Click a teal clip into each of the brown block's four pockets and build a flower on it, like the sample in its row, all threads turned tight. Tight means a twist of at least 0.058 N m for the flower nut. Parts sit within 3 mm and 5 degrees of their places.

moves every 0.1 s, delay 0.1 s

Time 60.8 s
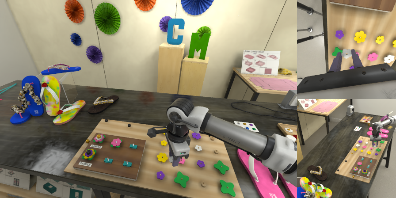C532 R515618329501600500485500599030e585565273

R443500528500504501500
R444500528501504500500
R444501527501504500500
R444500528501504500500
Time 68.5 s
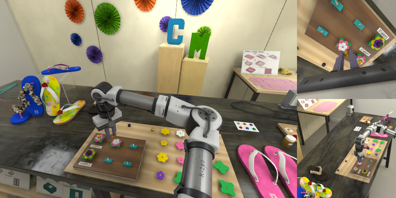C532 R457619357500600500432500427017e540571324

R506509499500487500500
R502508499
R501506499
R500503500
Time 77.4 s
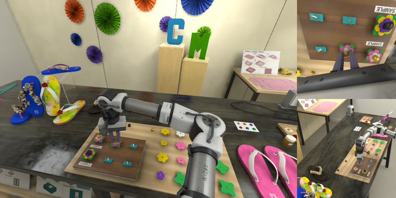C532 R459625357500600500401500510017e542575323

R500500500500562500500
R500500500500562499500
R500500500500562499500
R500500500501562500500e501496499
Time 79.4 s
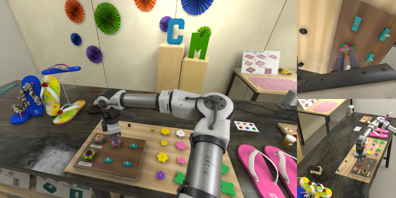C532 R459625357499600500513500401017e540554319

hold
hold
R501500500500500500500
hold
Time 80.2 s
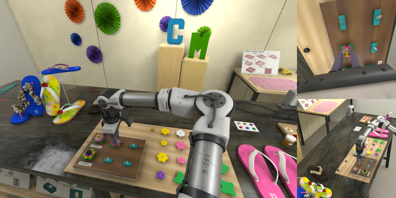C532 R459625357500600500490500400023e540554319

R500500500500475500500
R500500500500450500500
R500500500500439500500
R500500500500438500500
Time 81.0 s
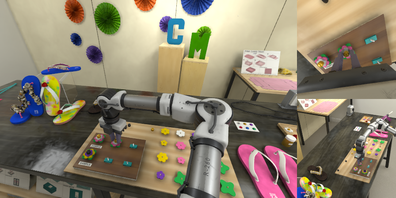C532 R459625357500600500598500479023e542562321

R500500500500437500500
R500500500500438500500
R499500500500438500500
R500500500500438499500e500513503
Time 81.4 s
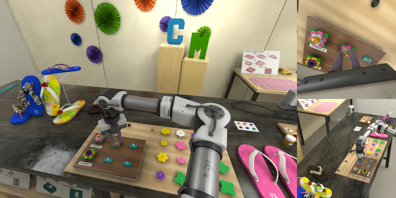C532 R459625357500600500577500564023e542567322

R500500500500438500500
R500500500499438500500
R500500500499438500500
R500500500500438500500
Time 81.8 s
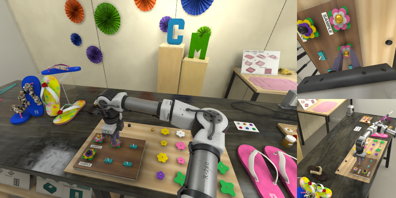C532 R459625357500600500498500600023e542572323

R500500500500438500500
R500500500500438500500
R499500500500438500500
R500500500500438500500
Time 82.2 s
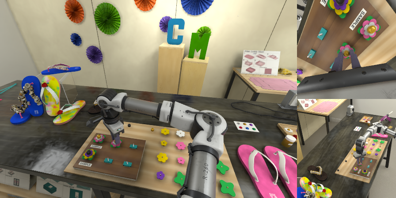C532 R459625357500600500421500561023e542574323

R500500500500438500500
R500500500500438500500e500510501
R500500500500438500500
R500500500499437499500
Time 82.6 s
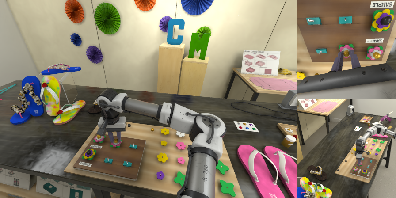C532 R459625357499600500403500477023e542577324

R500500500500437499500
R499500500500442500490
R500500500500463500500
hold
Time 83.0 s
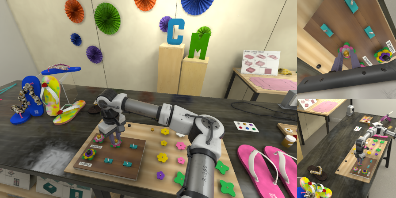C532 R459625357500600500446500416023e542578324

R500500500500498500500
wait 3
R500500500500500500495
hold
hold
R500500500500525500500
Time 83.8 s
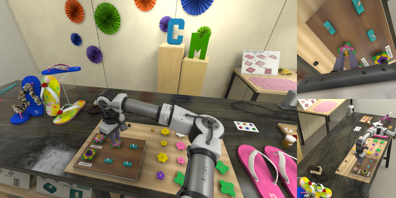C532 R459625357500600500448500415016e542578324

R500500500500550500500
R500500500500561500500e500499500
R500500500500562500500
R500500500500562500500
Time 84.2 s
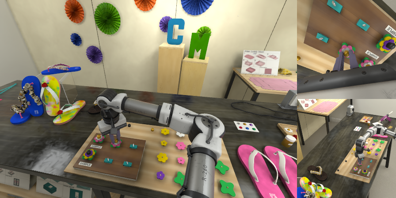C532 R459626357500600500406500466016e542578324

R500500500500562500500
R500500500501562500500
R500500500501562500500
R500500500501562500500
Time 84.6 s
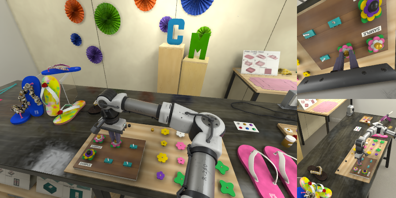C532 R459626357500600500415500552016e542575323

R500500500500562500500
R500500500500562500500
R500500500501562500500
R500500500501562500500
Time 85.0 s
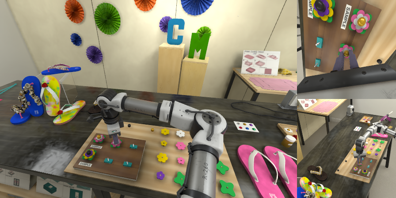C532 R459626357500600500488500599016e542571323

R500500500500562500500
R500500500500563500500e500495499
R500500500501563500500
R500500500501562500500
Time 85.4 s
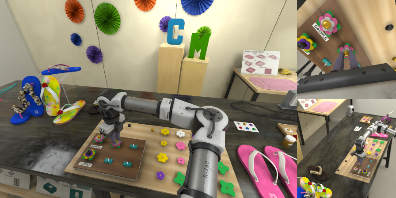C532 R459626357500600500570500571016e542568322

R500500500500562500500
R500500501500562500500
R501500501500562500500
R501500501501562500500
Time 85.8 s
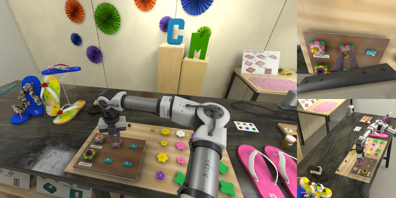C532 R459626357500600500600500490016e542564322

R501500500501562499500
R501500500500562499500
R501500500500562500500
R501500501500563500500
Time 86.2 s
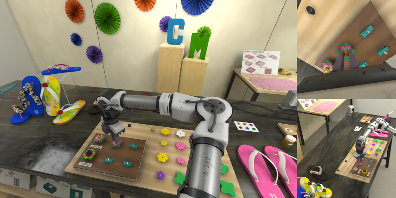C532 R459626357500600500555500416016e541558320

R501500501500558499510e496489498
R501500501500537499507
R501500500500515500500
hold
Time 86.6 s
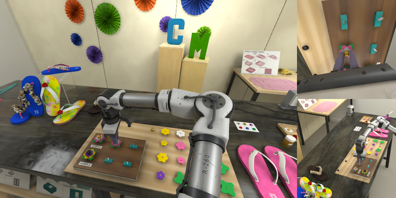C532 R459626357500600500491500400025e540554320

hold
hold
hold
hold
R500500500500475500500
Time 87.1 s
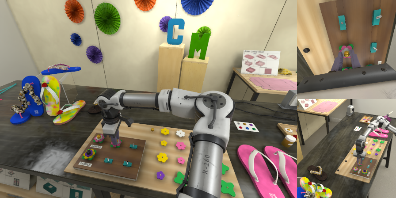C532 R459626357500600500490500400023e540555320

R500500500500451500500
R500501500500440500500
R500501500500439500500
R500500500500438500500
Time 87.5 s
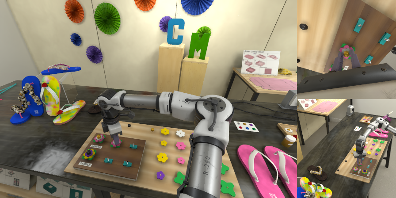C532 R459626357500600500563500422023e541559321

R500499500500439500500
R500500500500439500500
R500500500500439500500e501515503
R499500500500439500500
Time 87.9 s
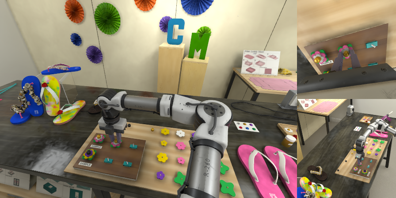C532 R459625357500600500600500499023e542565322

R499501500500439500500
R500500500500438500500
R500500500500438500500
R500500500500439500500
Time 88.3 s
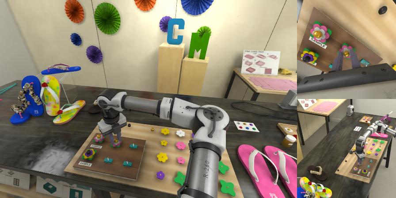C532 R459625357500600500564500577023e542569322

R500500500500439500500
R500500500500439500500
R500500500500439500500
R500500500500439500500
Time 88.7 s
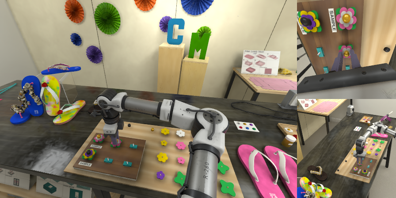C532 R459625357500600500481500598023e542572323

R500500500500439500500
R500500500500438500500e498509502
R500500500500438499500
R500501500500439499500
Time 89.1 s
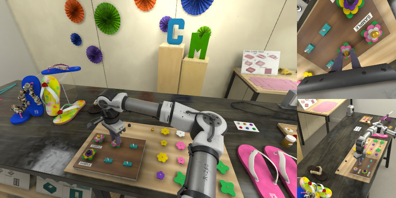C532 R459625357500600500412500547023e542575323

R500500500499443500489
R500500500499463500500
hold
hold
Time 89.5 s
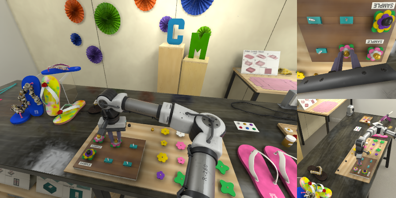C532 R459625357500600500400500495017e542576324

R500500500500500500500
hold
R500500500500500500495
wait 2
R500500500500525500500
R500500500500549500500e502498499
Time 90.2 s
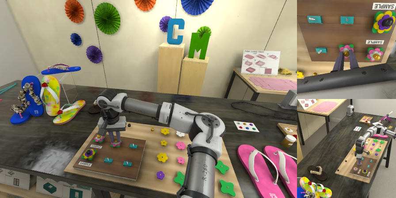C532 R459626357500600500400500507016e542576324

R500500500501560500500
R500500500501561500500
R500500500501561500500
R500500500500561500500
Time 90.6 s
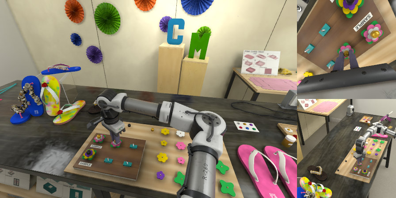C532 R459626357500600500441500581016e542574323

R500500500500562500500
R500500500501562500500e501496499
R500500500501561500500
R500500500500561500500
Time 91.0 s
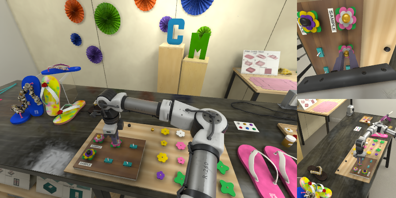C532 R459626357500600500525500597016e542571323

R500500500500562500500
R500500500501562500500
R500500500501562500500
R501500500500562500500
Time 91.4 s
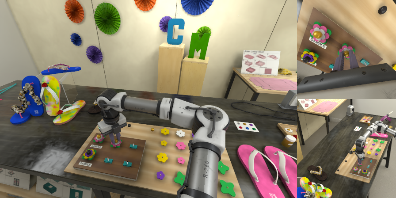C532 R459626357500600500591500542017e542567322

R500500500500562500500
R501500501500562500500
R500499501501562500500
R501499500500558499500
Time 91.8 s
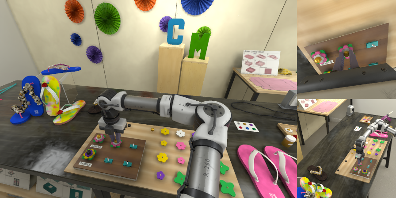C532 R459626357499600500590501456017e542562321

R500499500500537499500
R500500500500515500500
hold
hold
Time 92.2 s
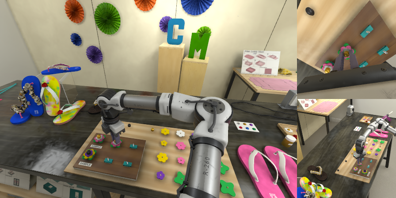C532 R459626357500600500570500429017e541560321

R500500500500500500511
hold
hold
hold
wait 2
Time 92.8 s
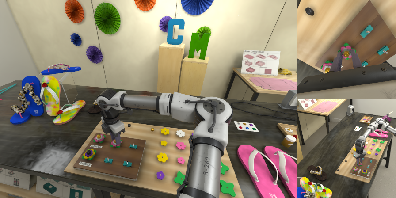C532 R459626357500600500570500429028e541560321

R501497500500500500529
R504486499
R510476497e509492493
R531480492500501500500
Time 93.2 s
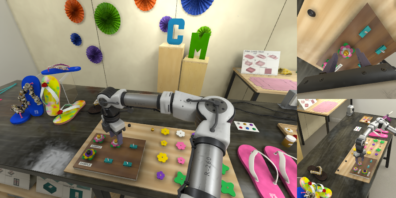C532 R461621356500600500570500429057e543558319

R553491487500503500500
R566498484499503500500
R567500483499503500500
R566500484500503500500e548505454
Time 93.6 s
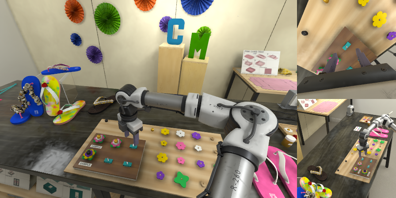C532 R485618350500600500568500426057e563557304

R566500484500503500500
R566500484499503500500
R566500483499503500500
R566500484500503499500
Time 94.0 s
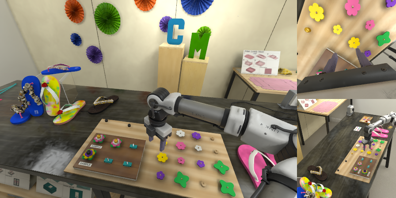C532 R513618343499600500564501423057e580559282

R566500484500503499500e525508446
R566500484499503500500e520510448
R566501484499503500500e516510449
R566500484500503499500e512508451
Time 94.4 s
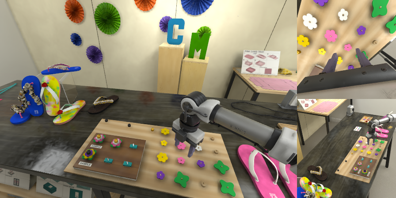C532 R540618336499600500561501421057e589562260

R566501483500503499500
R565504484500503500500
R560509485
R543517490500502499500
